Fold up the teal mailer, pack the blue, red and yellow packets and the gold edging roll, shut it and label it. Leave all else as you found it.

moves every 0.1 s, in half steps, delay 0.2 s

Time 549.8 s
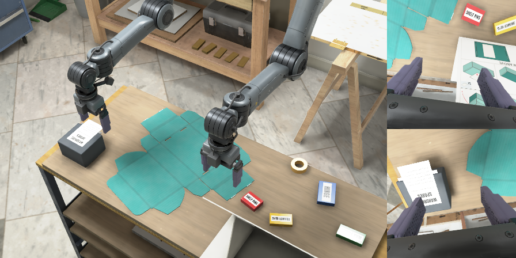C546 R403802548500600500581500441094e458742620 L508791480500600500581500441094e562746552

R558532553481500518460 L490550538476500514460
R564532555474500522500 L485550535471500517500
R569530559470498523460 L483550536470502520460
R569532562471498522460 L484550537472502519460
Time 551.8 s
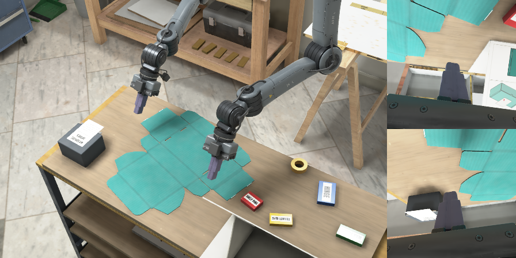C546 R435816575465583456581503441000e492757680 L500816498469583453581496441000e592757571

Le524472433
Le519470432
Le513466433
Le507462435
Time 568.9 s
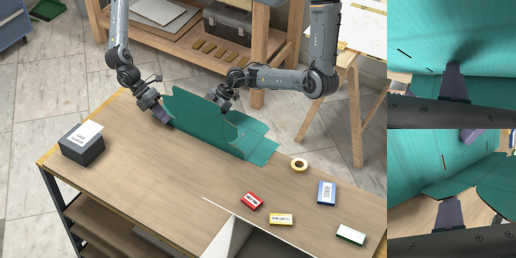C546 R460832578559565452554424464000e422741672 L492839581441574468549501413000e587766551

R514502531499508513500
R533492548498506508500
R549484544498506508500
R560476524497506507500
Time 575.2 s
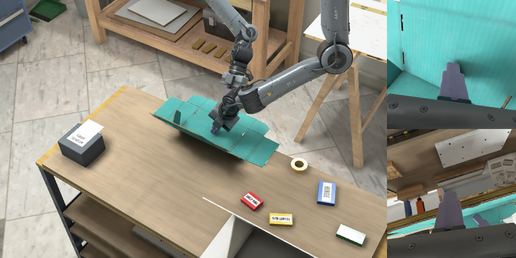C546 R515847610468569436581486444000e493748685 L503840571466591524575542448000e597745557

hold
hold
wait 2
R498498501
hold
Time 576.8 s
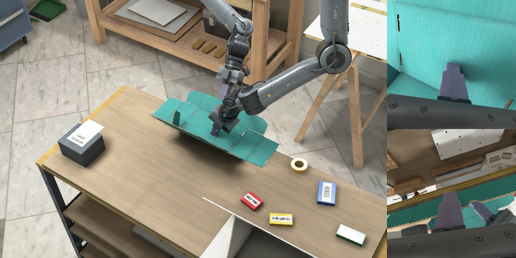C546 R511834604468570436581486444000e485747688 L503841571465590524574543449000e596745557

R460492445e478506471
R462498448e480508470
R468502456e486506476
R475504466e491504480
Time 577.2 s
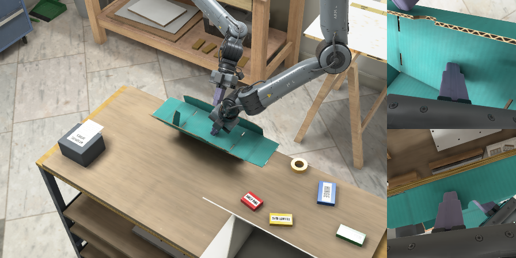C546 R504831593468570436581486444000e480748685 L503841571465590524574543449000e596745557

R483502478
R493500493500500500500
R512498521500498490500
R526496542500494478500
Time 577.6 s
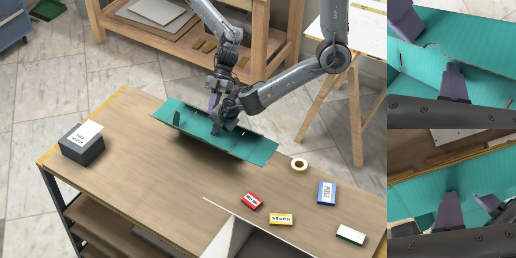C546 R500832588468570436581486444000e478748681 L503841571465590524574543449000e596745557

R529498557501492473500
R520500559503492472500
R497504560503492469500
R471506563502492467500e411452543
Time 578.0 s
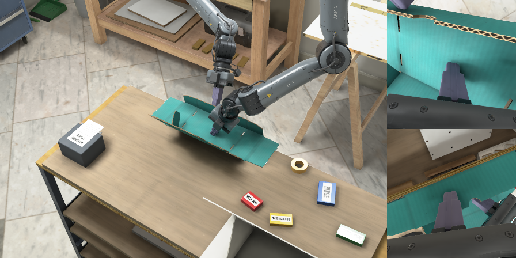C546 R506831597482574435580473447000e472745688 L503841571465590524574543449000e596745557

R453506570504490466500e400440539
R449508571502490464500e403434532
R441514562501490463500
R434518549501490463500
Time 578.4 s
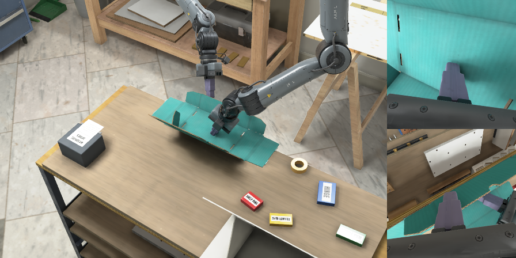C546 R499832610504577436575455451000e455736698 L503841571465590524574543449000e596745557

R440516526503492472500
R455510504502494482500
R460498474502496489500
R459486450
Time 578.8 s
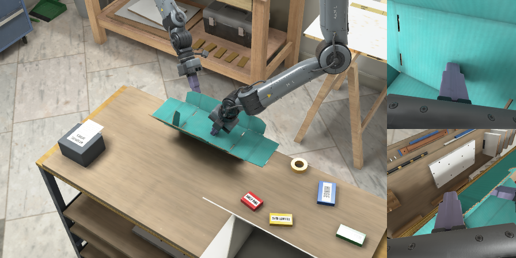C546 R487835619526574438565439455000e441725700 L503841571465590524574543449000e596745557

R471480435502498496500
R491478434502496496500
R519478436501496497500
R545482445501498497500
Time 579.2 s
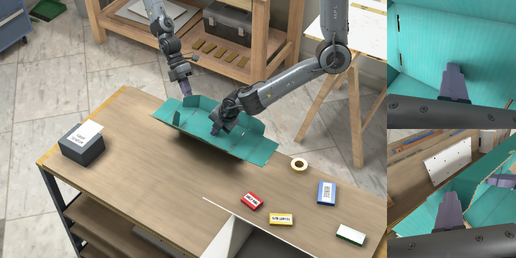C546 R480832608531574440563437455000e436724695 L503841571465590524574543449000e596745557

R558492465502498496500e514524474
R557500481e515522480
R537502494
R511502502
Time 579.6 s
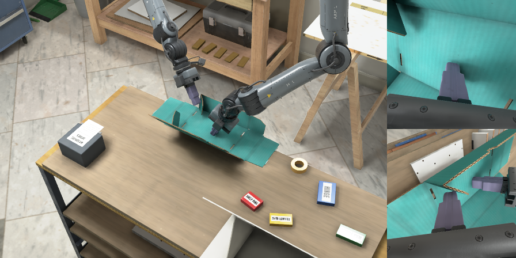C546 R490829598534574441563436456000e437728689 L503841571465590524574543449000e596745557

R480500492
R462498483
R447498483
R440498490
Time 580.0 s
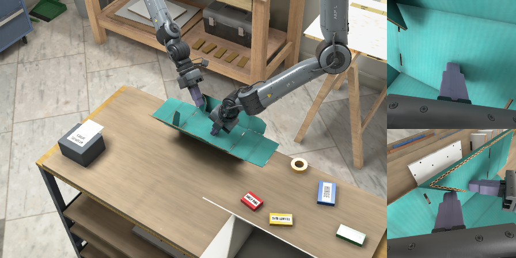C546 R490830596534573441563436456000e438730688 L503841571465590524574543449000e596745557

R438500508
R440502529
R448502540
R458502538
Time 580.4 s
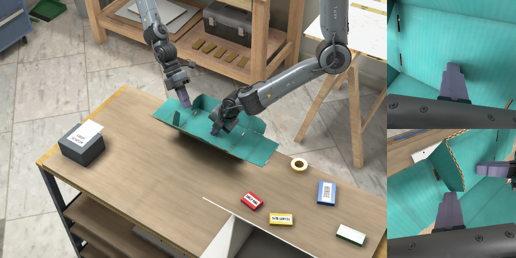C546 R478829595534574441563436456000e434726687 L503841571465590524574543448000e596745557

R477502523
R493500507
hold
hold
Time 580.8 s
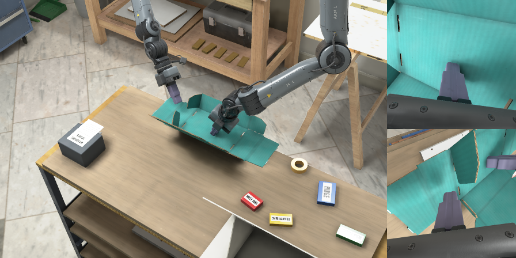C546 R470830601534573441563436456000e432722691 L503841571465590524574543448000e596745557

hold
hold
hold
R501502502
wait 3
R510504518493506507500
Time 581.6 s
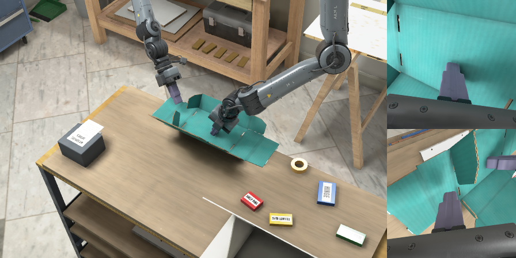C546 R471830601534573441563436456000e432722691 L503841571465590524574543448000e596745557

R519506535487512516500
R527508547484518523500e534508542
R525506544482520524500
R527508547481520525500
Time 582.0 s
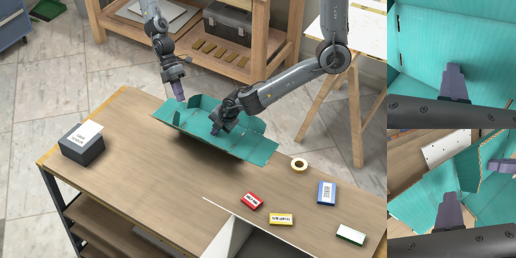C546 R473831606525572435565438456000e435723695 L503841571465590524574543448000e596745557

R525510548481522525500
R526512542481522525500
R522516536482520524500
R517528525485516520500
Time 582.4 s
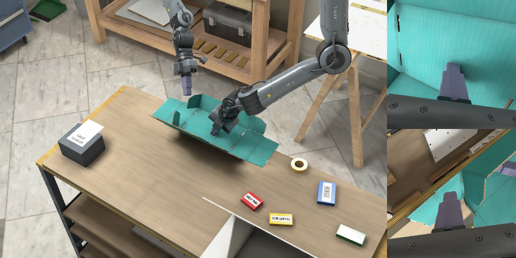C546 R479833616501564424569444454000e446727703 L503841571465590524574543448000e596745557

R509540513488512515500
R501554494491508511500
R494560477494506509500
R485546460
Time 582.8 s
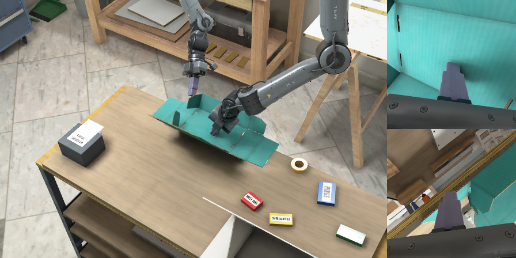C546 R482840620484555418571449452000e463736703 L503841571465590524574543448000e596745557

R479526454500502500500
R478508467
R482492484
R481470501e463484513
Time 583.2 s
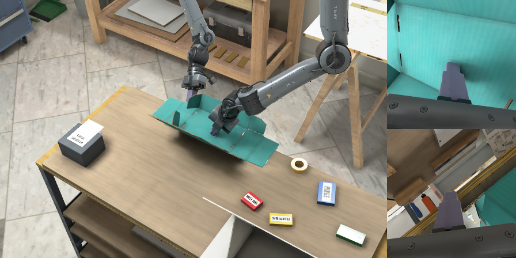C546 R479848611481552417571449452000e472743694 L503841571465590524574543448000e596745557

R482452505
R490444500
R504442492
R518446480
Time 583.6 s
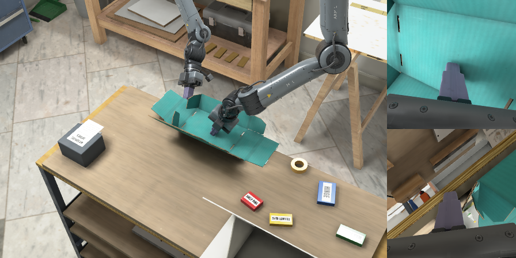C546 R476841610481553418571450451000e465740696 L502841571465590524574543449000e596745557

R526452475
R530462470
R528476474
R507496496
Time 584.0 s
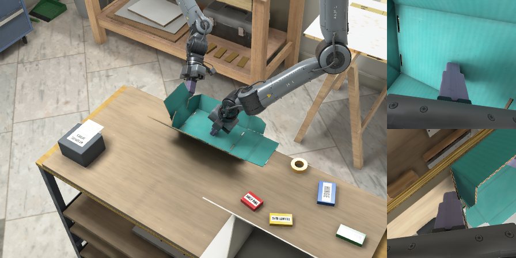C546 R480830606481553418571450451000e461737700 L502841571465590524574543449000e596745557

R481516522
R474526537e491496501
R486524536
R508506543
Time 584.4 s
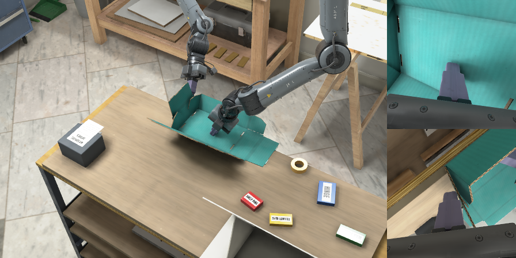C546 R479831607481553417571450451000e462737700 L502841571465590524574543449000e596745557

R528490551
R532476544504494502500
R524464525507488503500
R516450506512480504500
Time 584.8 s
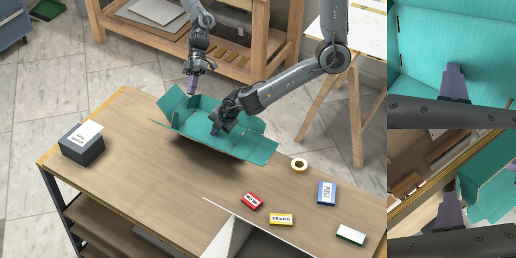C546 R483831616482553417572450452000e462735704 L502841571465590524574543449000e596745557

R516442492517472503500
R514444474519468504500
R514456464519468504500 L505516504
R514474449519468504500 L505496504
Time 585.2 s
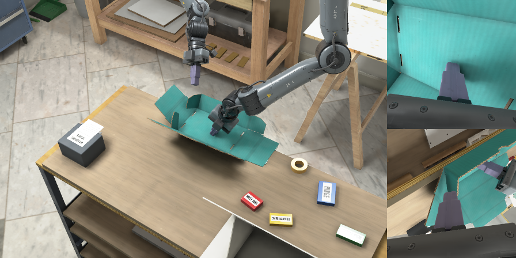C546 R486820616494561421581457460000e452727708 L502841571465590524574543449000e596745557

R512492439521468505500 L507474503
R512500429519468504500e462510441 L512464497499500503500
R511504427521468503500 L522464485501498504500
R510504426521468503500 L546474471502496511500e563478482
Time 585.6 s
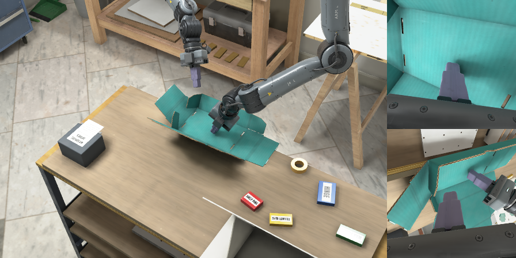C546 R489815604509573432590465474000e441724702 L503837571465591524574542448000e598745557

R511506427519466504500 L566480458501496516500
R513516433519466504500 L581486448502494518500
R511528444522468504500 L579486442503494519500
R511542459522468504500 L573492433503494522500
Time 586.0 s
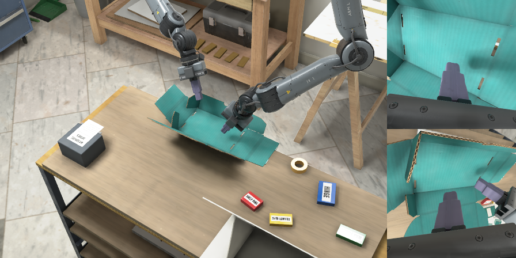C546 R491816588522582447595470493000e435728686 L514831564457587524572549451000e611741553

R511556470522468504500 L568498425503494522500
R511566480522468504500 L558504425503494519500
R510568483519470504500 L545504424502494518500
R506562491511480502500 L520506423502496513500
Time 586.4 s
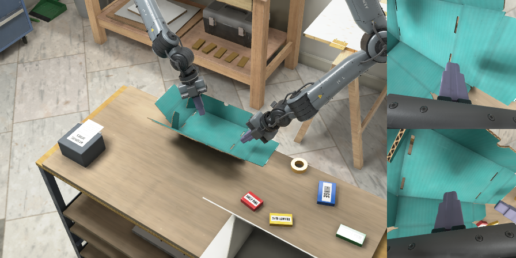C546 R494826580529590468596473511000e437734666 L530830549443578523565561456000e627732551

R503554498506490501500 L497508425502498506500
R499542503 L473510429
R499528498 L463512435
R500516500 L457516459
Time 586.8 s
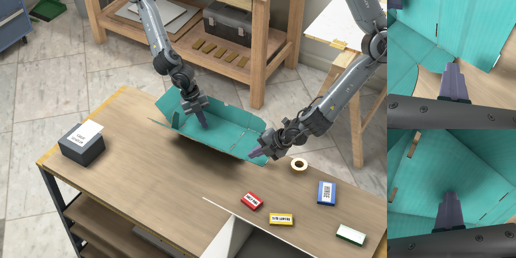C546 R495839578531593479594473522000e443738653 L533831532436573523561567458000e627730547

R500516500 L458518485
L456518510
L457516519
L476512514
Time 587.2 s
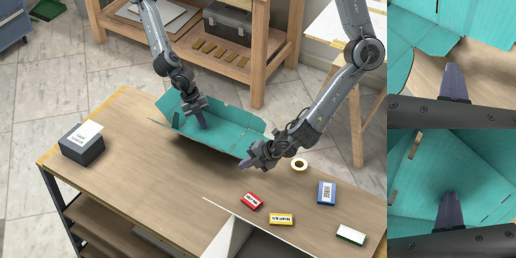C546 R495840578532592479594473522000e444738652 L523835525436573523561567458000e614733543

hold
L503500498
hold
hold
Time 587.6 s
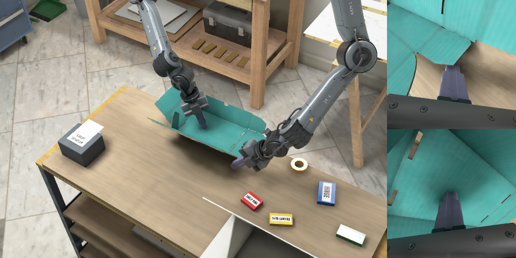C546 R495840578532593479594473522000e444738652 L519837528436573523562567458000e610736544

hold
L504500499e507496496
Le507496496
hold
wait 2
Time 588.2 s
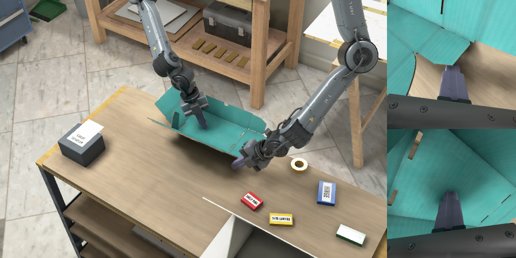C546 R495840578532593479594473522000e444738652 L519837528436573523562567458000e610736543

L512498521498498501500
L523496545496496501500
L533490560496496501500
L531482564496496501500
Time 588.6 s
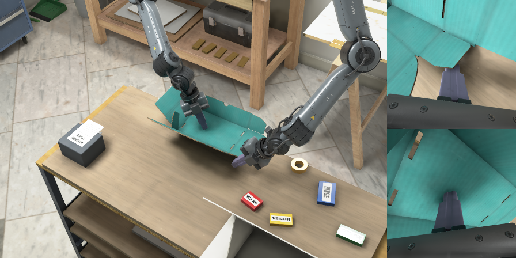C546 R495840578532593479594473522000e444738652 L520836531435573521562567458000e612736545

L516478566496494501500
L496474561496494501500
L472478555496496501500
L451484545494496502500
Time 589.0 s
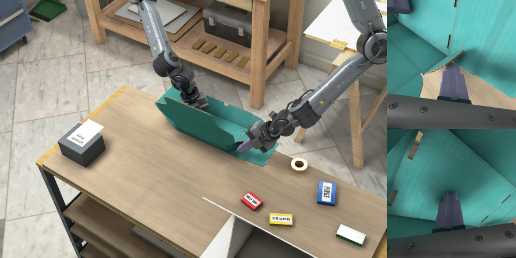C546 R495840578532593479594473522000e444738652 L525832544435574516563565458000e625734552

L443494529497496502500
L448502516498496501500e467520508
L469502504
L494500502
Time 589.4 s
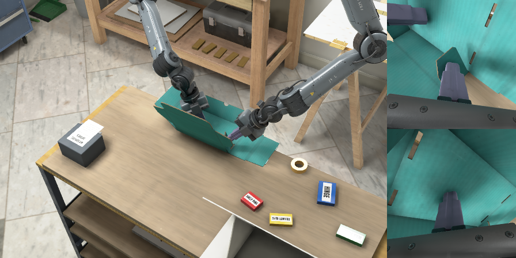C546 R495840578532593479594473522000e444738652 L514830553433574512564565458000e625737558

L525500512
L547502523498500501500
L567504524
L579502516
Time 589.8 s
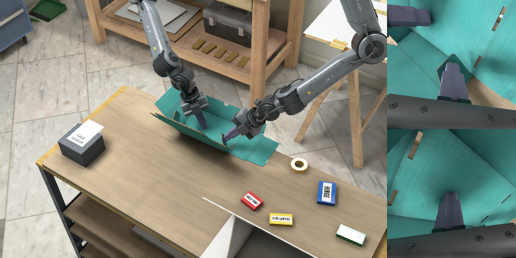C546 R495840578532593479594473522000e444738652 L515830555433574511564564458000e624738558

L594502499
L602504486
L596506488
L585508505
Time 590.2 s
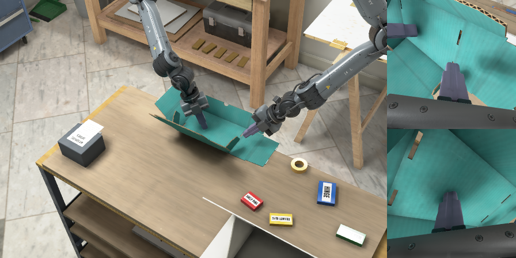C546 R495840578532593479594473522000e444738652 L533830557433574510564564458000e636732560

L577510532
L569510555e533474516
L553510563
L532512558
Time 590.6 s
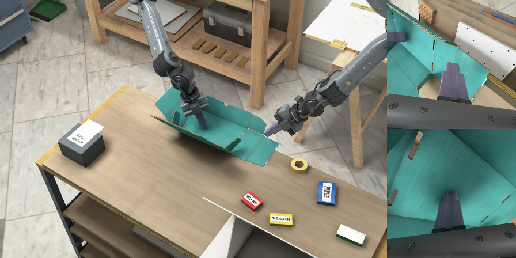C546 R495840578532593479594473522000e444738652 L552832561433573511564564458000e646723561

L501514555
L477514547
L465510526
L462506501
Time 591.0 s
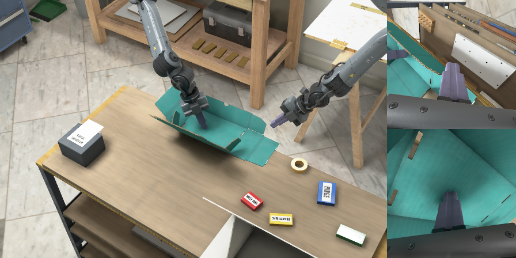C546 R495840578532593479594473522000e444738652 L556835573433573510564565458000e649722566

L458494470
L455484448
L446480449
L439478467
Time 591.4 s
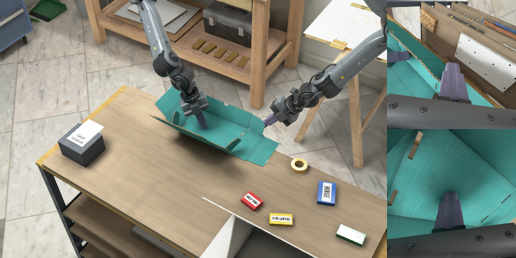C546 R495840578532593479594473522000e444738651 L547835572433573511564564458000e645727568

L435478496
L436482519
L448492540e475524512
L463500545
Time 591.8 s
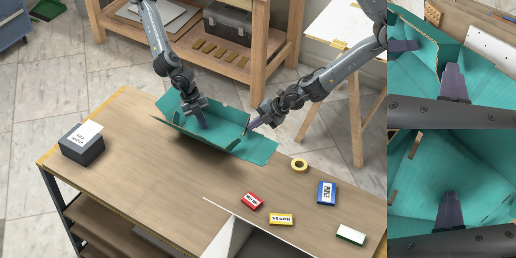C546 R495840578532593479594473522000e444738652 L533830567433574511564564458000e639731565

L481502530
L496500508
L499498474
L498498448
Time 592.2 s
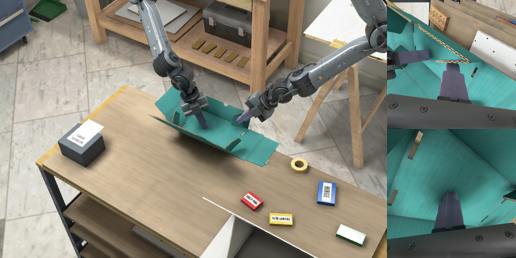C546 R495840578532593479594473522000e444738652 L526830575433573511564564458000e635735568

L507498435
L523500434502498503500
L547500434502496511500
L572500442503494515500
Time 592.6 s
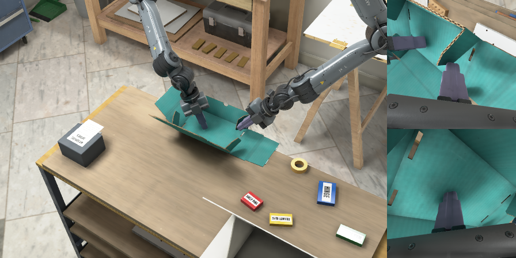C546 R495840578532593479594473522000e444738652 L527829564433573510564565458000e634734564

L589504449504492517500
L595510455502492518500
L597522473502492518500
L598530487502492518500
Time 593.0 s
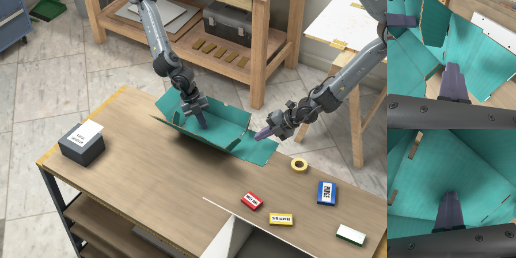C546 R495840578532593479594473522000e444738652 L542830552424565509558573463000e641728561

L587534496504494517500
L569536499503494515500
L537544501501496509500
L510552508
